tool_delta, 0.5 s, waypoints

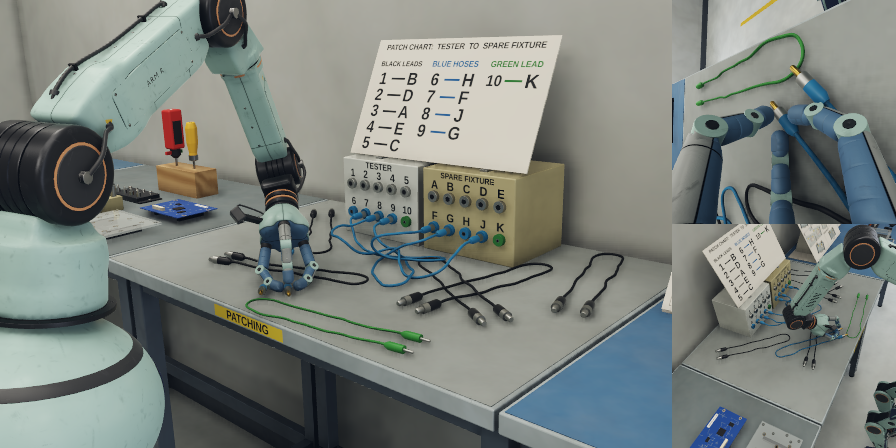R -96 401 1128, 9 62 -78, -6 78 62, 18, tips 0 -20 146, 15 4 145, -15 4 145. Base. Camera 415, -1 26 97, 100 4 0

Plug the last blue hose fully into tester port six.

R500502502500499499482t500508500i482496491m518496492 B500500500
